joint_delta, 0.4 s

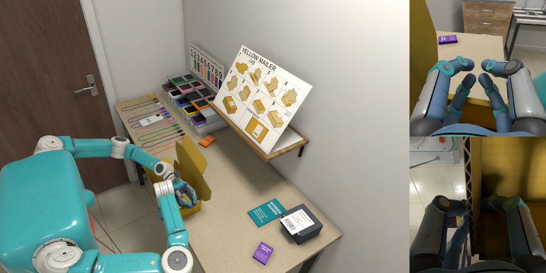R joints 75 42 -67 111 -97 92 -54, 402 -120 870, -1 0 -100, 71 -70 0, 9, tips 0 -10 118, 13 0 120, 0 13 120, -6 0 117. L joints 62 22 -59 83 -69 18 -93, 504 -140 954, 18 -98 -13, -66 -22 72, 15, tips 0 16 123, 15 0 123, 0 -12 122, -10 0 121. Torso joints 387. Base. Camera 242 -761 1900, 35 67 -65, 89 -46 0

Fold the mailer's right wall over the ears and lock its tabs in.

R501500501498502500498491t500497501i496500498m500494497r498500501 L482488511487502510468507t500499500i500500500m500493502r488500503 B500500500
